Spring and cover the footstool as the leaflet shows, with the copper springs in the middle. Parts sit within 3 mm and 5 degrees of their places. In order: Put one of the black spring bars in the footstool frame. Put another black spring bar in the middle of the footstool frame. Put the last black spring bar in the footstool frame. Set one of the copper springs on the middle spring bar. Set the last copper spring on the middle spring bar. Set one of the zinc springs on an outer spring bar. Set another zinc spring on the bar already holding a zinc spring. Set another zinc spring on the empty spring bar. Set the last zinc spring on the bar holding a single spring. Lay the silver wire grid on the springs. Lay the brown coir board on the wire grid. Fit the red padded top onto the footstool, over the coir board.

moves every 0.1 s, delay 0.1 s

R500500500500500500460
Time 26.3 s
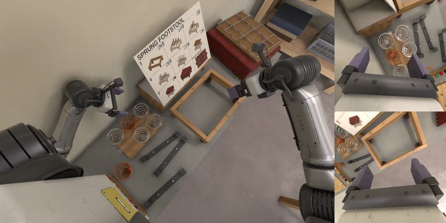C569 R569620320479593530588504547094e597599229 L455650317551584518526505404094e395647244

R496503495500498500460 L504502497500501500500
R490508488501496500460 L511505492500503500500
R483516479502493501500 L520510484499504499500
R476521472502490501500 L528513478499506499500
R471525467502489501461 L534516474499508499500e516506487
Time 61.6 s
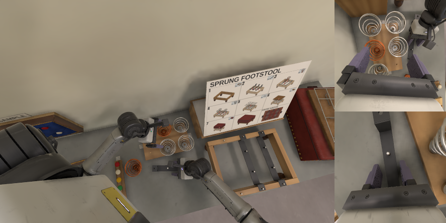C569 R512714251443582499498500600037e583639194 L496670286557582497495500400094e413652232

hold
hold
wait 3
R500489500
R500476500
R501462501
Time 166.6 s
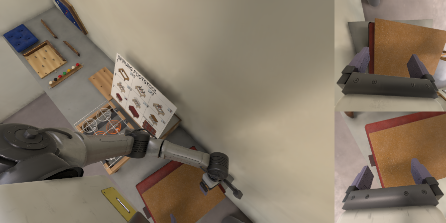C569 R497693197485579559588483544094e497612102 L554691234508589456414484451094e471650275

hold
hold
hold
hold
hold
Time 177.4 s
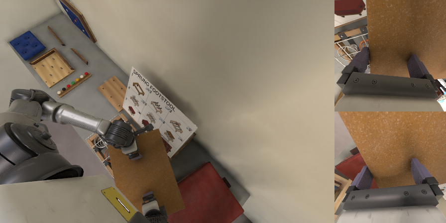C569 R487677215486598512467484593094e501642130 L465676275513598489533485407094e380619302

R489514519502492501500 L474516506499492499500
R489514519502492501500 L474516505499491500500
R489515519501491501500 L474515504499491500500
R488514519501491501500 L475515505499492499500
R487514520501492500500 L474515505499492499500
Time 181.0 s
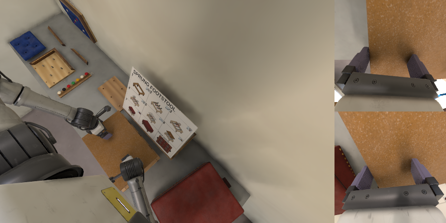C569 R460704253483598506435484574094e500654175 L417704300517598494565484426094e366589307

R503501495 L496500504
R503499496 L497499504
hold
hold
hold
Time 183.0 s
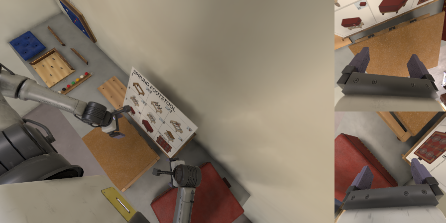C569 R512694247466594507496491600094e510656165 L445682299527596497525490404094e369588311

R542507497498515505500
R535506497498512505500
R528504498499510504500
R520503499500507502500
R512502499500504501500
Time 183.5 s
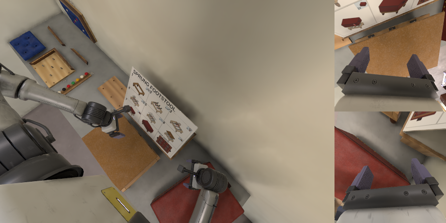C569 R530697246460591513518494598094e515657166 L445682299527596497525490404094e369588311

R506501500500502501500
hold
hold
hold
B500499502
B500496507
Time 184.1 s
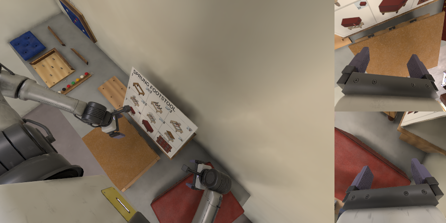C569 R532697246460591514520494598094e515657166 L445682299527596497525490404094e369588311

B499490515
B498485524
B498479533
B497474541
B495469547
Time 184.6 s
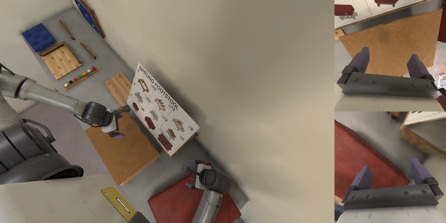C569 R532697247460591514520494598094e515657166 L445682299527596497525490404094e369588311

B493465554
B491460560
B489456565
B485452570
B480450574
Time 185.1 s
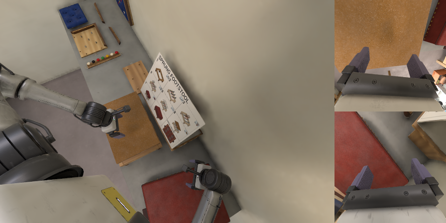C569 R532697246460591513520494598094e515657166 L445682299527596497525490404094e369588311

B477448578
B473447580
B469448582
B466449582
B462451583
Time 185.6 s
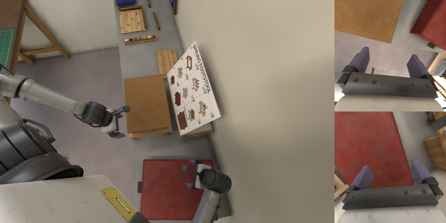C569 R531697246460591513520494598094e515657166 L445682299527596497525490404094e369587311

B459455582
B458458580
B458462577
B459468574
B460473570
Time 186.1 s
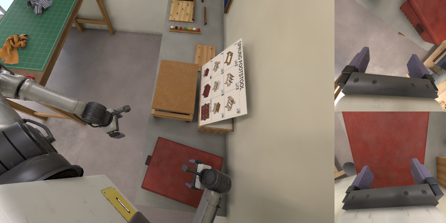C570 R532697246460591513520494598094e515657167 L445682298527596497525489404094e369588311

B462477565
B465481559
B468485553
B472488546
B477491539
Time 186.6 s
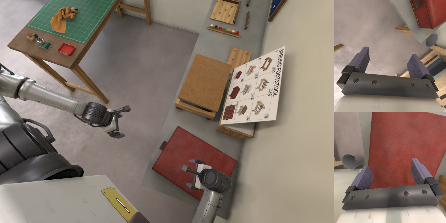C569 R531697246460591513520494598094e515657166 L445682299527596497525490404094e369588311

B482494531
B486496523
B491497515
B496499507
hold
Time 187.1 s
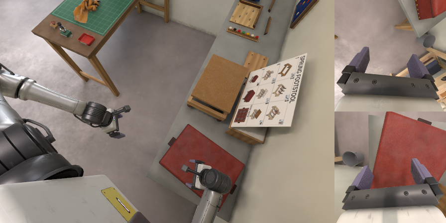C570 R532697246460591513520494598094e515657167 L445682298527596497525489404094e369588311

hold
hold
hold
hold
hold
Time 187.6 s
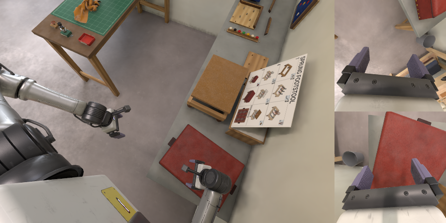C569 R532697246460591513520494598094e515657166 L445682299527596497525490404094e369588311

hold
R510499499500504501500 L507502499501503499500
R521499498500508503500 L516503498501507498500
R535498496500512505500 L527506497502511496500
R543498495500515506500 L533507497503514495500
R549498494501517507500 L537508495503515494500
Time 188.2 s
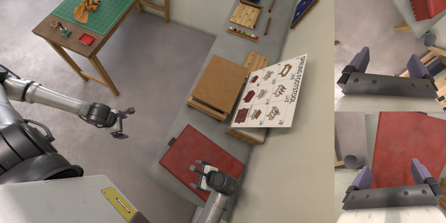C569 R542696245457588519533496594094e519658168 L453684298531595495512491401094e371599308

R549501494501517507500 L538508494502516494500
R546510496501516506500 L539509495501516493500
R541521497502514505500 L539508496501516493500
R527529497501509504500 L539508495501516493500
R513531498500505502500 L539508494501517493500
